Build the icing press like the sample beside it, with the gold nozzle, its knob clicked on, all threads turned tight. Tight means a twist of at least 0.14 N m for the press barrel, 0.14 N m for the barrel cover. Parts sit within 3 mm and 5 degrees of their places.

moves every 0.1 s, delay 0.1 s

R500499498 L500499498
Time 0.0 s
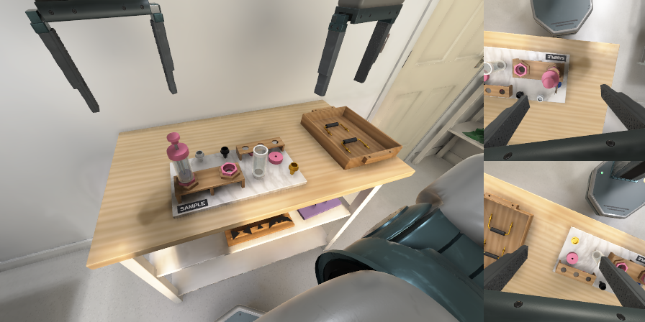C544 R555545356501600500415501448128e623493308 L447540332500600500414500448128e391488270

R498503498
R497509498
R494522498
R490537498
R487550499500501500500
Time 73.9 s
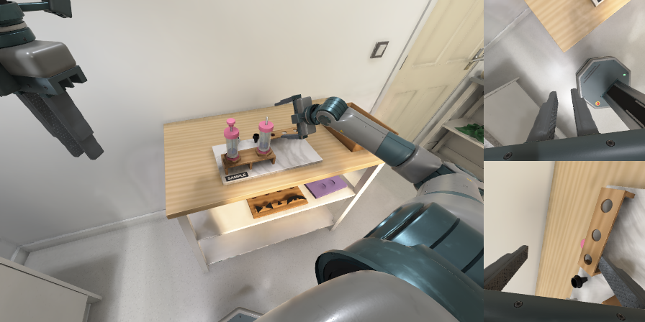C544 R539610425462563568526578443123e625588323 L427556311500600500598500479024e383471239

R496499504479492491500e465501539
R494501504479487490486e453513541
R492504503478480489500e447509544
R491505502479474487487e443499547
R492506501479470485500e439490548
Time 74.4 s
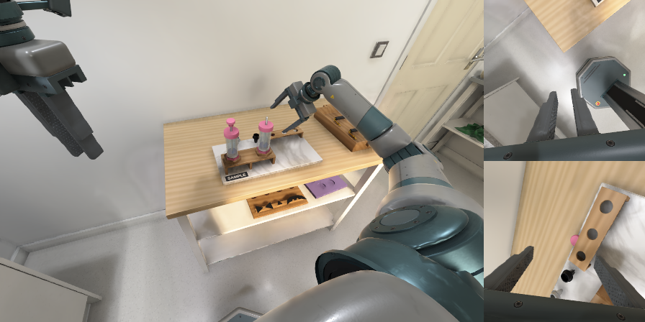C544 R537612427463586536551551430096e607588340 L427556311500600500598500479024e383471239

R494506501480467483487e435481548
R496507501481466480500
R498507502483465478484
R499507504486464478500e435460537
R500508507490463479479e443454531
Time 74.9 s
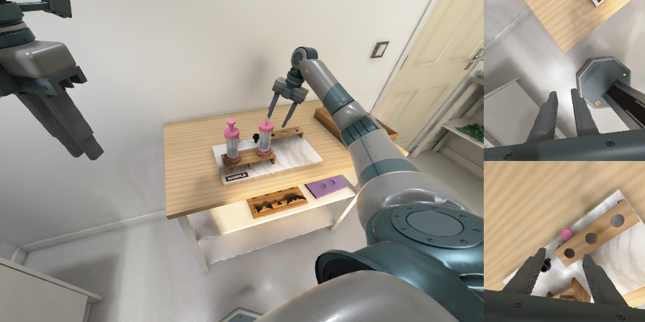C544 R535616428482598494589514457067e580577358 L427556311500600500598500479024e384471239

R500510511495461485500e455457522
R499512514499459492500
R498517515501459497500
R496522514502461499500
R496522510502471500500
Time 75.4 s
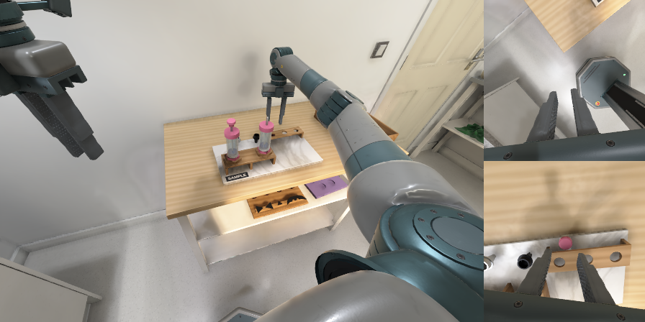C544 R535623434502599486599500514046e565566365 L428556311500600500598500479024e384471239

R497519505501482500500
R499511501
hold
hold
R500499498
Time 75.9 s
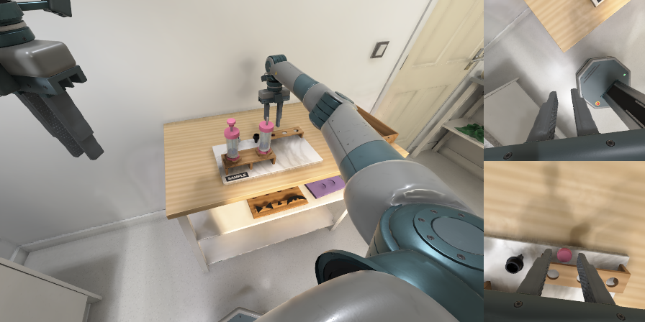C544 R534628436504599487596500530046e562567365 L428556310500600500598500479024e384471239

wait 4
R499498497
R499497497
hold
R499498498
hold
hold
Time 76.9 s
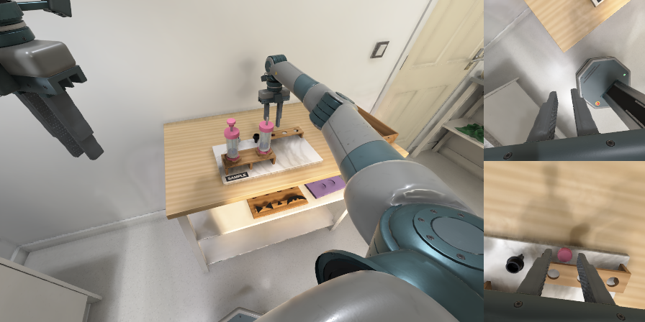C544 R534628436504599487596500529046e562567365 L428556311500600500598500479024e384471239

R501508498
R502518497500499500500
R502524496
R501521496
R500513496
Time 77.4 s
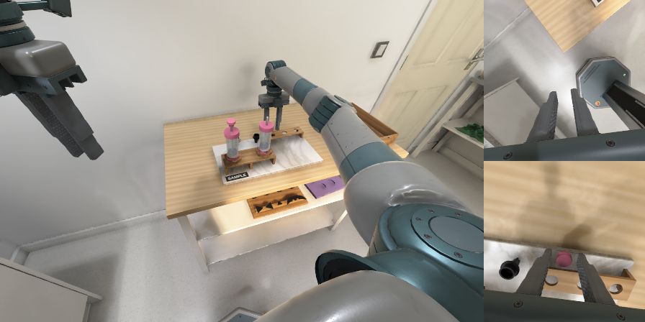C544 R534635435504599487595500530046e562570365 L428556311500600500598500479024e384471239

R500505497
hold
R500499498
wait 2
R500499498500500500476
hold
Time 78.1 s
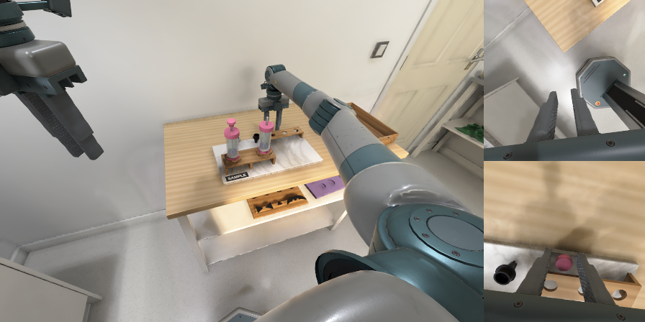C544 R534637435504599487595500530046e562571364 L428556311500600500598500479024e384471239

R499498498
hold
R499497501
R499497505
R499493506501500500490
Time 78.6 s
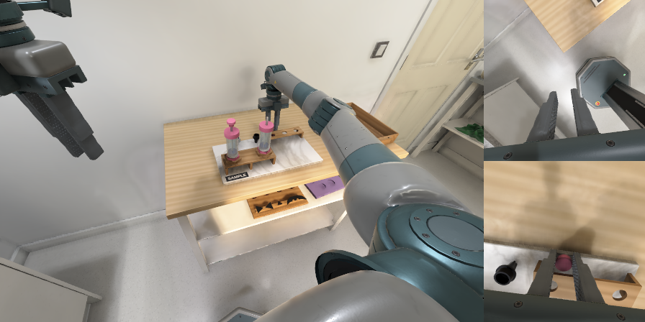C544 R534637436504599486595500530028e561570365 L428556311500600500598500479024e384471239

R499488504
R499478500
R500465498
R499451495
R498441492499500500500
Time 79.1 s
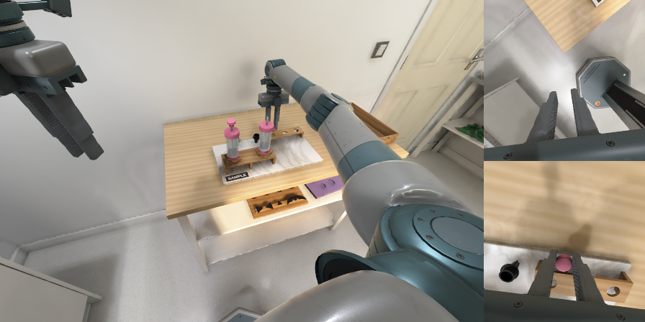C544 R534631438504599487595500530028e560567365 L428556310500600500598500479024e384471238

R496437486
R494437480e511473500
R492441472e520473498
R490446466e526469496
R487452459e529468494 Le500501503
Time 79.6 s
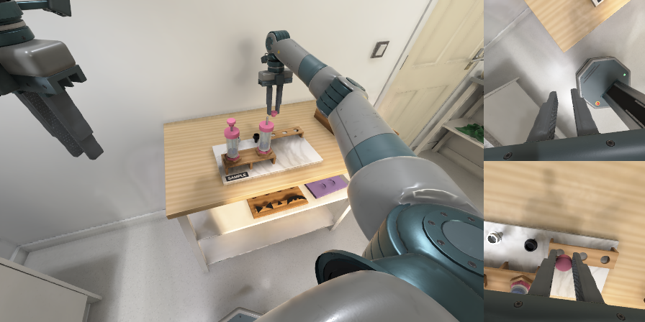C544 R532603431504599487595500530028e569554365 L428556310500600500598500479024e384470238

R485458453e529466492
R483461448e527468491
R482463445e526466489
R482466444e522465489
R482469445e518464489
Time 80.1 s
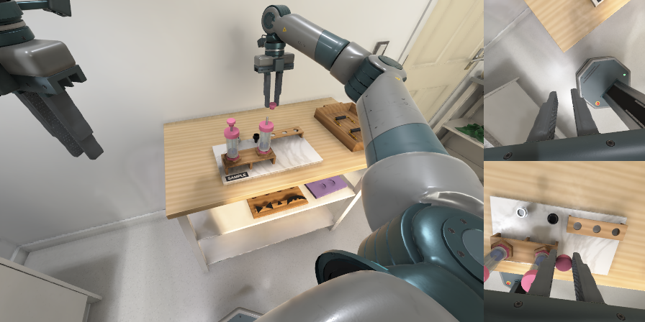C544 R526588414505599488595499530028e580542362 L428556311500600500598500479024e384471239

R484477449e514468490
R487486458e510476492
R490497469
R493505481499501501500
R496508490
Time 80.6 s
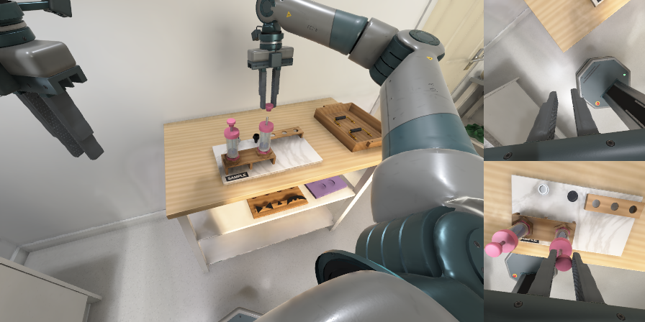C544 R520580394504599487595500530028e587530358 L428556311500600500598500479024e384471239

hold
hold
hold
hold
R500503498
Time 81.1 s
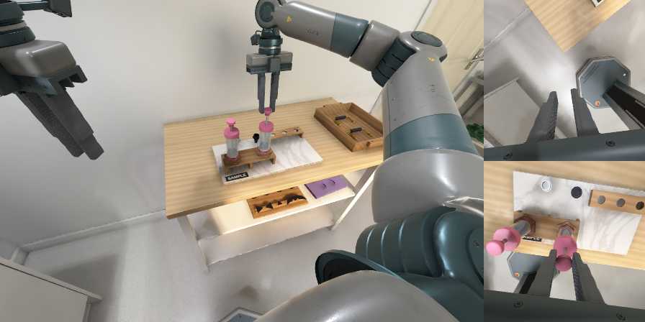C544 R519582392503599486596501530028e588531358 L428556311500600500598500479024e384471239

R500508498
R501512498
R500512498
R500512498
R500516498
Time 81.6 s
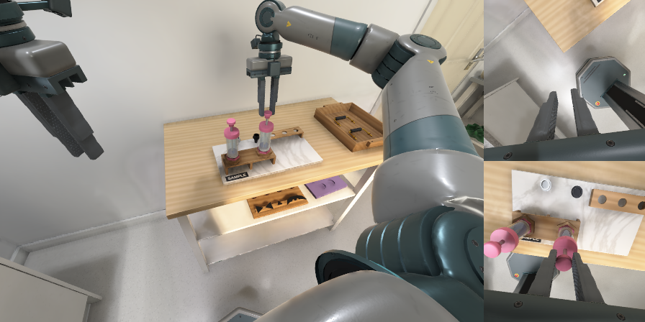C544 R519585392503599486595501530028e588533358 L428556311500600500598500479024e384471239

R500521499
R500524499
R501519501
hold
R501513501501500500500
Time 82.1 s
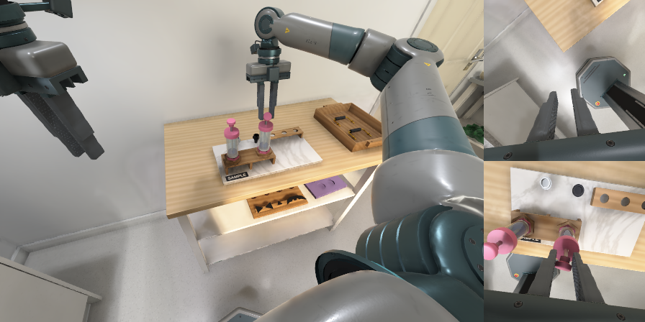C544 R519588393503599486595501530028e588534359 L427556311500600500598500479024e384471240

hold
hold
R501506502
R501499502
R501495502
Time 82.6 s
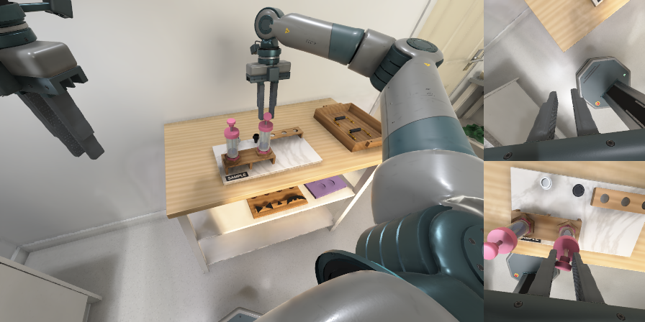C544 R519588393503599486595501530028e588534359 L427556311500600500598500479024e384471241

R500492500
hold
hold
R500496497
hold
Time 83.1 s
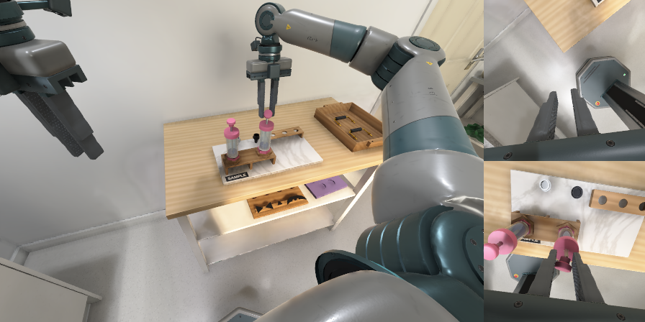C544 R519586392503599487595501530028e588533358 L428556311500600500598500479024e384470239

hold
hold
hold
hold
R499502498
R499505498500500500518
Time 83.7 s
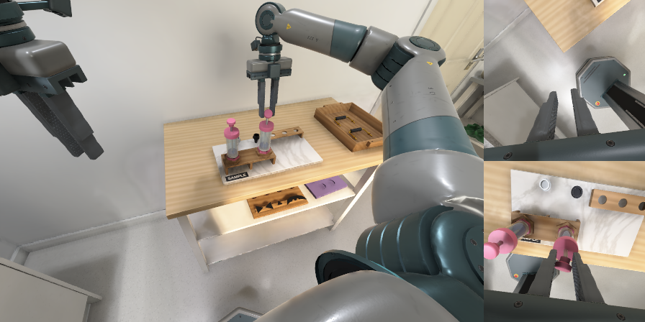C544 R519586392503599487595501530028e588533358 L428556311500600500598500479024e384471239

R499506498
hold
hold
R500498498
R500494498
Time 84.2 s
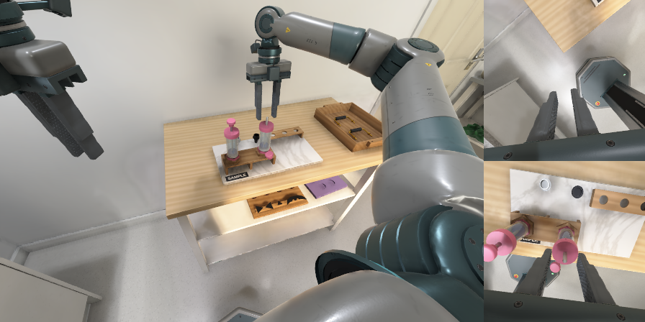C544 R519588392503599486595501530046e589534358 L428556311500600500598500479024e384471239

R500487499
R501476499
R503466499e495483499
R509461499e500477495
R516462499e504470491
